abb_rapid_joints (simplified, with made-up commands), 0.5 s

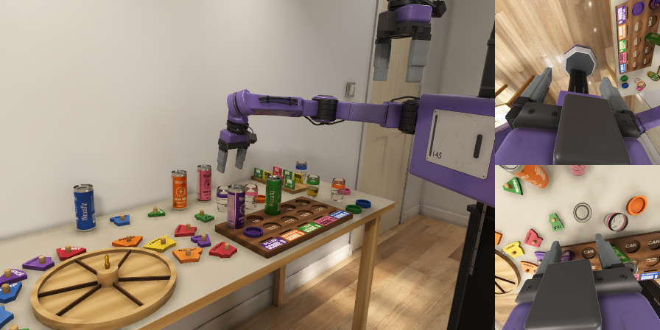R joints 91 42 93 64 -66 -112 118, 648 -361 176, 10 -18 -98, -87 -50 0, 67. L joints 151 27 67 86 96 129 -172, 411 102 476, 0 0 -100, 0 -100 0, 94. Torso joints 679. Base. Camera 872 734 466, -24 -94 -25, -97 24 4
T_ROB_R: MoveAbsJ [91.2,42.1,92.6,63.7,-66.2,-111.7,117.5], v10, fine, tool0;
T_ROB_R: g_MoveTo 67.1;
T_ROB_L: MoveAbsJ [151.2,26.8,67.3,86.5,95.5,129.4,-171.9], v10, fine, tool0;
T_ROB_L: g_MoveTo 94.0;
Set_torso [678.7];
Set_base [0.0,0.0,0.0];

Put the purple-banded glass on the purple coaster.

T_ROB_R: MoveAbsJ [85.1,42.2,94.7,54.5,-73.3,-103.0,105.1], v150, fine, tool0;
T_ROB_L: MoveAbsJ [151.1,27.0,67.3,86.7,95.5,129.2,-171.7], v10, fine, tool0;
Set_torso [679.6];
